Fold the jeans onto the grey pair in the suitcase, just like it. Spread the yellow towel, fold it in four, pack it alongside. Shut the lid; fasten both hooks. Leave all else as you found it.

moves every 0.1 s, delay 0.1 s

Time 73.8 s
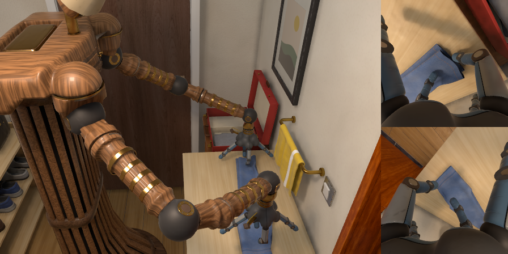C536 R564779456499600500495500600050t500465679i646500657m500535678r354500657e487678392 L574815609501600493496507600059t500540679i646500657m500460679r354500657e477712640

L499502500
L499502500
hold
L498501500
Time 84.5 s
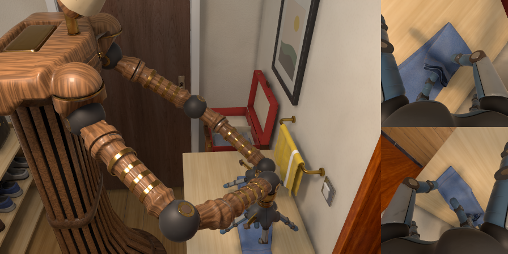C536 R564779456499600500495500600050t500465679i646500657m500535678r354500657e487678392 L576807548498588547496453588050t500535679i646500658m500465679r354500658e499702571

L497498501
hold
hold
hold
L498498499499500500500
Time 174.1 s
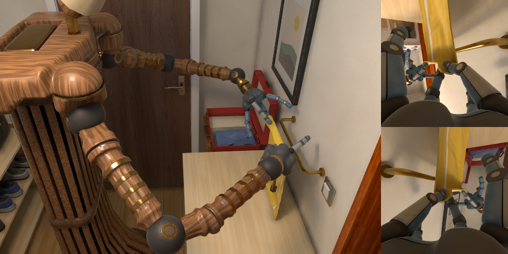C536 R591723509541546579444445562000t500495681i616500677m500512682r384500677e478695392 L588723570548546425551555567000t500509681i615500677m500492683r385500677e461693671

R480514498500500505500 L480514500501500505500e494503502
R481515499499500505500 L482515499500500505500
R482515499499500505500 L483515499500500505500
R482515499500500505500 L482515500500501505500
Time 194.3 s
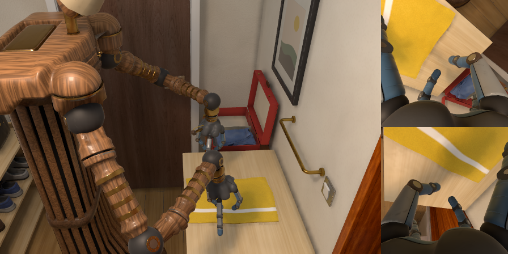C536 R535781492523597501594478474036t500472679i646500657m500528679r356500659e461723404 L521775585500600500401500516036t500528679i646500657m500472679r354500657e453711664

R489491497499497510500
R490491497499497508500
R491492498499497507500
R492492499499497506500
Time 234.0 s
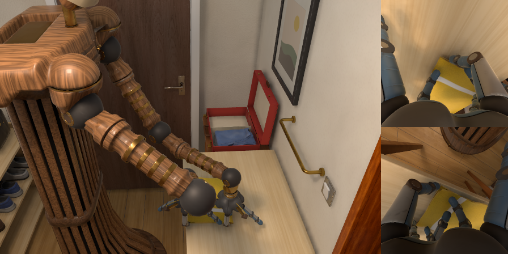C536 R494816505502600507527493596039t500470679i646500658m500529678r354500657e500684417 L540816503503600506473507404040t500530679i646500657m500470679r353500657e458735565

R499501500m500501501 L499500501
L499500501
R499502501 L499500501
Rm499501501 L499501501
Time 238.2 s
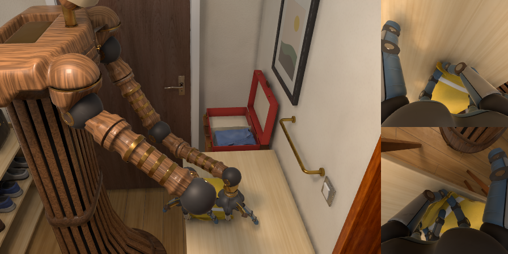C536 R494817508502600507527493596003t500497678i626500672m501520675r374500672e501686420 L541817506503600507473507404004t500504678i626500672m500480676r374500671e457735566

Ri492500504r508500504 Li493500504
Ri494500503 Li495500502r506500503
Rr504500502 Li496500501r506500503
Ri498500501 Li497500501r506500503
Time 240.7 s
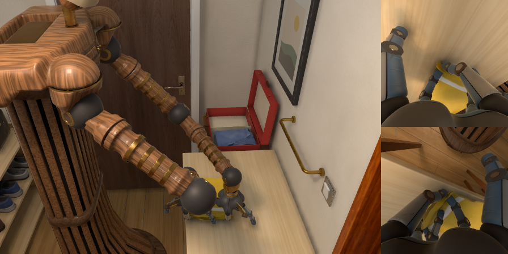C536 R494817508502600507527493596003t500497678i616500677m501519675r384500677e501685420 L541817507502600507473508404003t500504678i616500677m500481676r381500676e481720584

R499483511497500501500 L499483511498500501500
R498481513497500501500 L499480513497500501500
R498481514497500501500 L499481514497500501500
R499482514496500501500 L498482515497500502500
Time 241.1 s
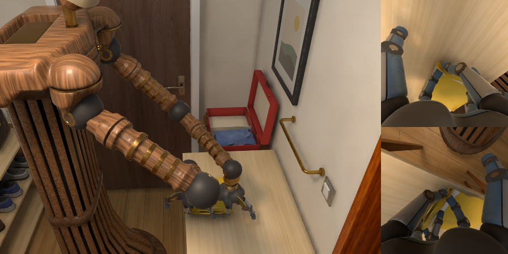C536 R494810512501600504527496596002t500496678i616500677m501518675r384500677e504683423 L541810510501600504473504404003t500504678i616500677m500481676r384500677e480721592

R499482515495500501500 L498482515496500502500e498500519
R498483516495500501500 L499483516495500501500t500478485e497500520
R498484517495500501500 L499484517495500502500
R498485517495500502500 L498485518495500502500
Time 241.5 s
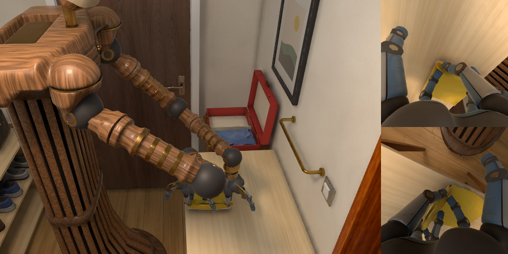C536 R494802518499600498528503596002t500496678i616500677m501518675r384500677e509679431 L540802516500600497472497404003t500504678i616500677m500481676r384500677e477722601

R498486518495500502500e511493528 L498486518495500502500
R499487519495500501500 L498487518496500502500
R499487519494500501500 L499487519496500502500
R498488520495500501500 L499488520495500502500
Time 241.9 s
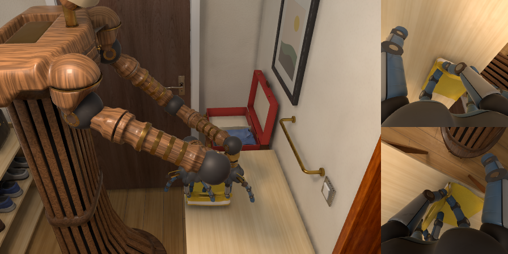C536 R494796525497599490527510596002t500496679i616500677m501518675r384500677e513677443 L540796524497599490473490404003t500505679i616500677m500482676r384500677e473724610

R498489520495500501500 L498489520495500501500e493500517
R498491521495500502500 L498491521495500501500
R498494522495500502500 L498493522495500502500
R498499521494500501500 L498499521495500502500
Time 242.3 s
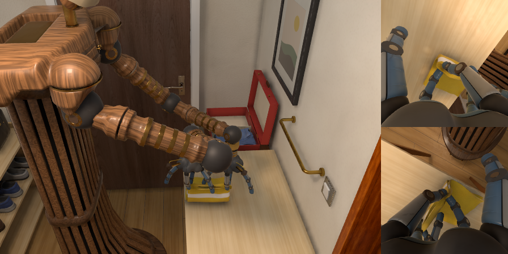C536 R493791534495598482527518594002t500496679i616500677m501518675r384500677e516676455 L540791533496598482473482406003t500505679i616500677m500482676r384500677e468726618

R499503521494500501500e500504536 L498503521495500502500
R498507521495500501500e498505535 L499507521495500502500
R498509520495500501500 L499510520495500502500
R498512518495500501500 L498512518495500502500
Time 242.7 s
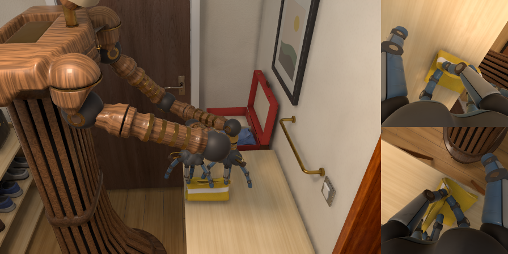C536 R493793544492596474527527592002t500496679i616500677m501517675r384500677e516678471 L540792542493596474473473407003t500505679i616500677m500482675r384500677e461728623

R498513517496500501500 L498512518496500501500e492502508
R499512517496500501500 L498512518496500501500
R499513517496499501500 L499513517495500502500
R498513517496499501500 L498513517495500502500
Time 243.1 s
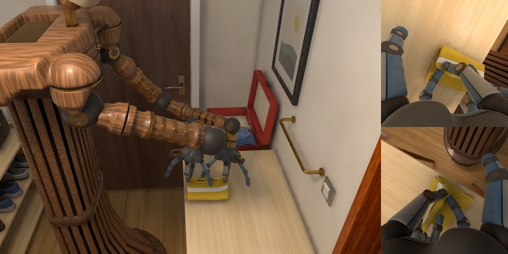C536 R493798552490594467526535590002t500496679i616500677m501517675r384500677e512683484 L539798551491594468474466410003t500505679i616500677m500482675r384500677e456730627

R498513517496500501500 L498513517496500501500e497498509
R499513516496500500500 L499513517497500501500e501493515
R499513516497500500500 L499513517497500501500e504490516
R498514514497500500500 L498513515496500501500e504490515
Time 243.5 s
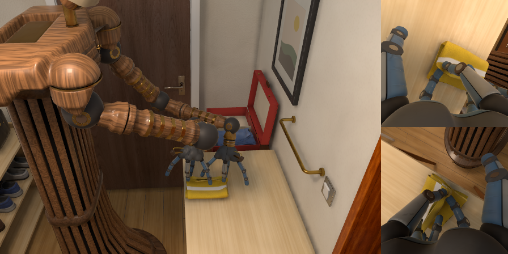C536 R493804559488591460525542587002t500495679i616500677m501517675r384500677e507688497 L539804558489592461475460412003t500505679i616500677m500483675r384500677e453730631

R498512513497500500500 L499511513497500501500e506489514
R498509510498500500500 L499509510498500501500e507490511
R499506506499500500500 L499506507498500500500e505492507
R500504502t500523484 L499503503e504495504
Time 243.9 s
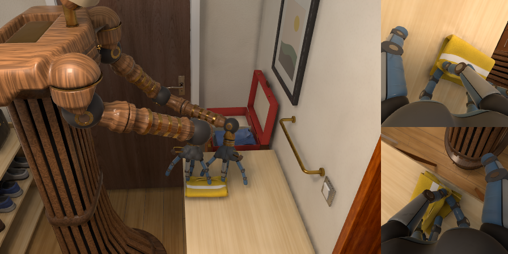C536 R492810566487589456525546585002t500495679i616500677m501517674r384500677e501692508 L539810564487589457475455414003t500505679i616500677m500483675r384500677e455726637

R499501500
hold
hold
hold
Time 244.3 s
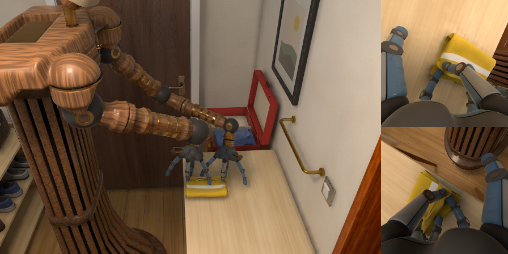C536 R492811566487589456525546585002t500495679i616500677m501517674r384500677e500693509 L539811565487589456475454415003t500505679i616500677m500483675r384500677e455725639

hold
hold
R499499498 L499499497
hold
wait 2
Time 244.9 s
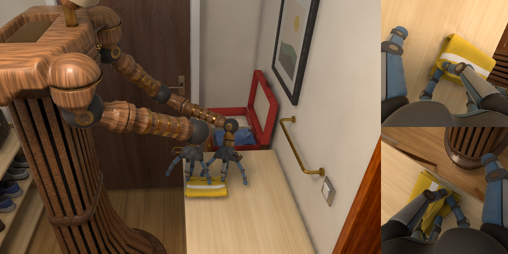C536 R492811566487589456525546585002t500495679i616500677m501517674r384500677e500692509 L539811565487589456475454415003t500505679i616500677m500483675r384500677e455725638

Rt500521485i501500499m499479487r499500499 L499499500t500478485i501500500m500523486r499500500
R499498500t500509491i510500495m499487493r490500495 L499498500t500490491i510500495m500515492r490500495
Rt500491498i523500486m499500501r483500491 L499498500t500508498i517500491m500501500r479500488
R500498500t500482500i522500486m499508504r478500487 L499498501t500517500i521500487m500493504r479500487
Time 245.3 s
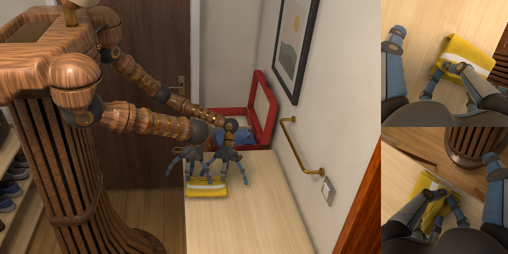C536 R492811566487589456525546585003t500493678i621500674m501516674r379500675e500692509 L539811565487589456475454415004t500508679i621500675m500484675r378500675e455725639

R500498500t500482501i516500489m500510505r482500488 Lt500516500i518500488m500490505r484500489
Rt500487501i510500492m500509504r488500490 L499498500t500514501i514500489m501491504r489500491
R499498500t500496501i507500495m500503502r493500493 L499498500t500505500m500496501r492500493
R499498500i505500496r495500496 L500497500t500501500m500499500
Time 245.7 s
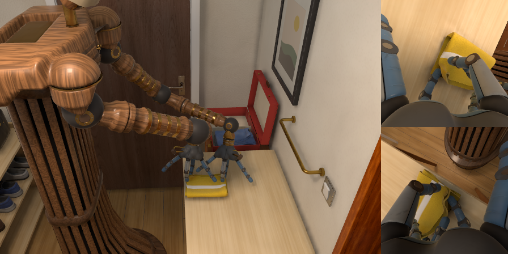C536 R492810567487589456525546585031t500474679i642500660m500525679r359500662e500692509 L539810566487589456475454415032t500526679i643500660m500475680r357500661e455725639

R500498500t500501500r497500497 Lt500498500i504500496m500501499r498500498
R500498500 L499498500
R499498500i502500498r495500496
R499498500m500500499 L499498500
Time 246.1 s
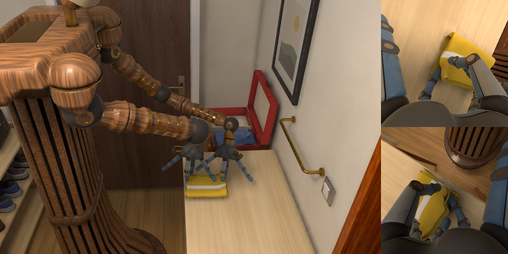C536 R493810567487589456525546585031t500475679i644500660m500525679r361500663e500692510 L539810566487589456475454415030t500525679i643500660m500475679r354500658e455725639

L499498500
Rr495500496
hold
Rr499500498
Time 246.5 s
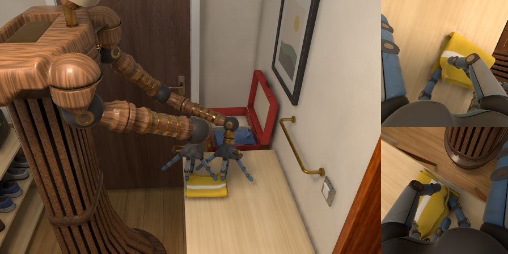C536 R493809568487589456525546585030t500475679i644500659m500525678r355500658e500692510 L539809566487589456475454415030t500525679i643500660m500475679r354500658e455725639

R499499500
R500499501501500500500 L499499501501500500500
R500499503502500500500 L500499504502500499500
R500498506504500499500r500500501 L501498506503500499500
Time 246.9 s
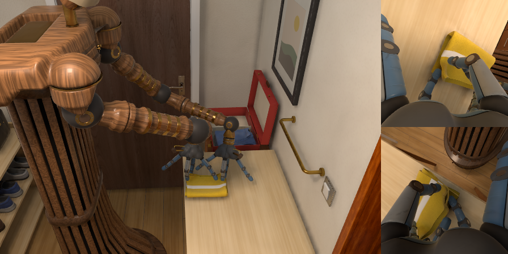C536 R493809568487589456525546586030t500475679i644500659m500525678r355500657e500692510 L539809567487589457475455414030t500525679i643500660m500475679r354500658e455724639

R501498509505500498500e502496501 L501498508504500499500
R502498509505500498500r500500501e502495502 L502498509505500499500
R501498509505500499500 L502498509505500499500
R501499509505500499500 L501498509505500498500
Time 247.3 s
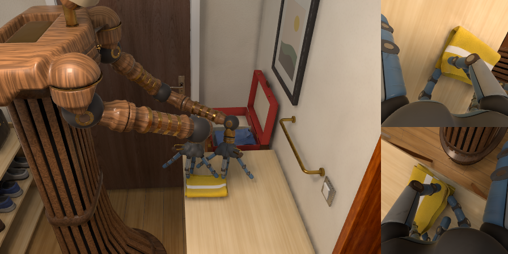C536 R494809573489592462526539588030t500475679i644500659m500525678r354500658e501690510 L540809571489592462475461412030t500525679i643500660m500475679r354500658e455723641

R501499509505500499500r499500499 L501499509505500498500
R500498506504500499500 L500499506504500499500
R500499503 L500499503
L499499501501500500500
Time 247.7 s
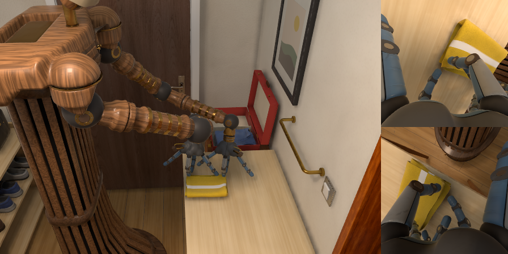C536 R495809576490594468526534591030t500475679i644500659m500525678r355500659e501690509 L541809575491594468474467409030t500525679i643500660m500475679r354500658e455722642

R499499500501500500500
hold
hold
R498491498502500499500 L500490499502500499500t500503500m500497500
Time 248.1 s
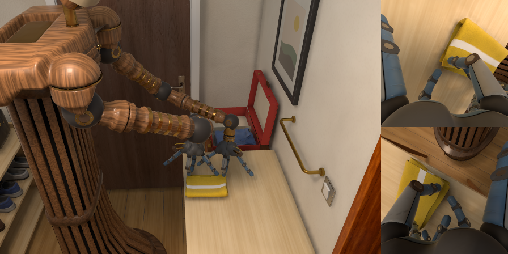C536 R495809577490594469526533591030t500475679i644500659m500525678r355500659e502690508 L541809575491594469474467409030t500525679i643500660m500475679r354500658e455722643

R498482498505500498500 L500481499505500498500t500509500m500491500e507491506
R500472496509500497500 L500472500509500497500t500510500m500489500e511487509
R499466494511500497500 L500466500511500497500e514485508
R498468488511500497500 L502468500511501497500e517485505
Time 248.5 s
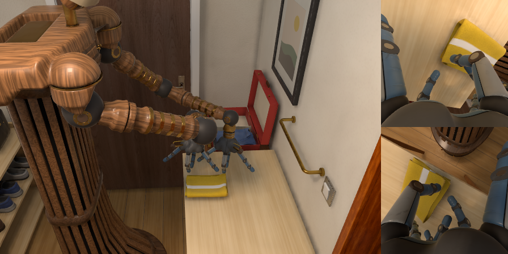C536 R495800577494597478527523594030t500475679i644500659m500525678r355500659e507686501 L542800576494597478473477406047t500534679i643500660m500467678r354500658e457719645

R497473481510501497500 L504474501511501497500t500501500e518485502
R495481473508502498500 L505482502508501498500
R494488466505502499500e509492458 L505487503505502499500
R494492463503501499500e507493459 L505491503504502499500
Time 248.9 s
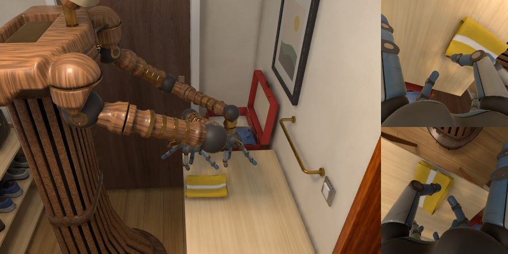C536 R493790568499600492529508595030t500475679i644500659m500525678r355500659e514679482 L544790578498600491471491405051t500535679i643500660m500464679r354500658e463713648

R494493462503501499500e504494459 L505493502504502499500
R493494461503502500500e502495458 L503494501504501499500
R494495461503502500500e500494458 L502495501503501499500
R496495461502503500500 L501497500503504499500
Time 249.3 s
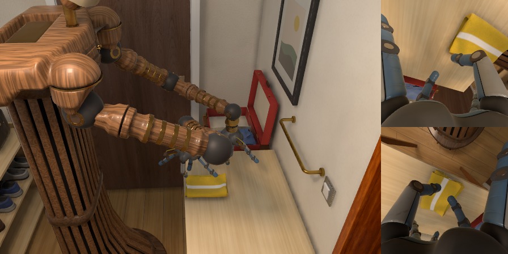C536 R491787551500600498532502595030t500475679i644500659m500525678r355500659e516676463 L546787579499600497469497405052t500535679i643500660m500464679r354500658e466710648

R497494462502504500500 L500498499503506499500
R497494462501506500500 L498499497502508500500
R498494462500507500500e494493463 L497499496500511500500
R498495461499508500500e494490465 L497499494500512500500
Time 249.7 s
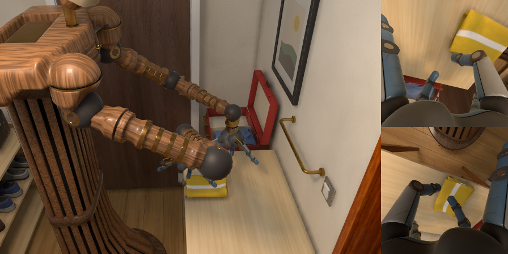C536 R490784535501600501539499592030t500475679i644500659m500525678r355500659e514674443 L546787579500600500459500409052t500535679i643500660m500464679r354500658e468708648

R498495462499509500500 L497499493500511500500
R498495462499508500500 L496499491500511500500
R499495462500508500500 L495499490500512500500
R499495462500508500500e486489463 L495499489500512500500e509494498
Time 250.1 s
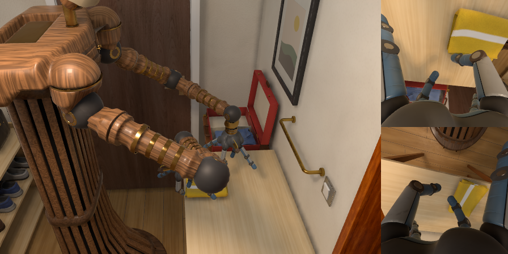C536 R490782518501600500550499587030t500475679i644500659m500525678r355500659e510671426 L545787575500600500443500418052t500535679i643500660m500464679r354500658e470707648

R499496462499508500500e486488465 L495499488500512500500e509493497
R500496462499509501500e483489465 L495499489500512500500e508495496
R500496462500509500500e481488465 L494500490500512500500e507496496
R500496463500508500500 L495499490499512500500e507496496
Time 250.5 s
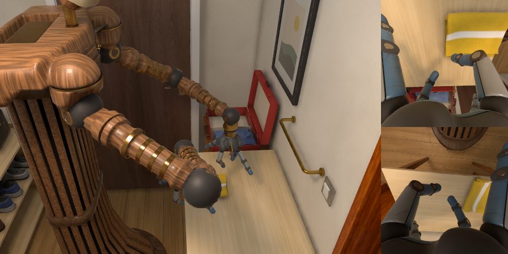C536 R490780501501600500561499579030t500475679i644500659m500525678r355500659e503666409 L543787570500600500428500430052t500535679i643500660m500464679r354500658e473704647

R500496463499509500500 L495499490499512500500e507496496
R501497464499510500500 L495500491500513501500
R500497465500510500500 L495501492500514502500
R501497465500510500500 L495502493499515502500
